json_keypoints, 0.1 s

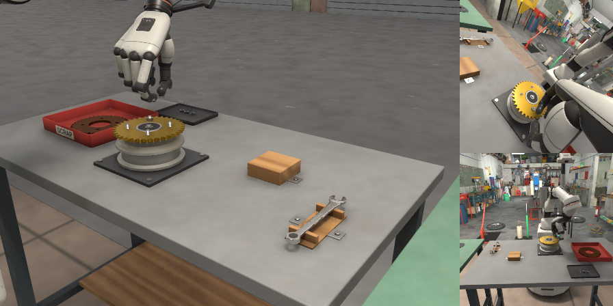R 630 67 118, 3 2 -100, -92 -39 -4, 6, tips 25 47 153, 25 88 156, 9 61 102, -14 57 91, -30 56 82. Base. Camera 18 -751 409, 66 64 -39, 69 -73 -1
{"arm": {"points": [625.6, 63.7, 237.7, 641.6, 71.7, 118.3, 617.5, 61.4, 117.3], "thumb": [24.7, 47.0, 153.4], "index": [25.0, 87.9, 155.7], "middle": [9.2, 61.2, 102.0], "ring": [-13.9, 57.0, 91.3], "little": [-30.2, 55.9, 82.1]}, "base": [0.0, 0.0, 0.000]}

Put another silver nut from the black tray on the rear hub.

{"arm": {"points": [641.8, 70.0, 237.1, 657.1, 85.2, 118.1, 636.1, 63.5, 116.5], "thumb": [24.7, 44.1, 154.6], "index": [24.8, 89.3, 156.5], "middle": [9.2, 61.6, 104.3], "ring": [-13.9, 57.3, 93.2], "little": [-30.4, 56.0, 83.8]}, "base": [0.2, -0.2, 0.000]}
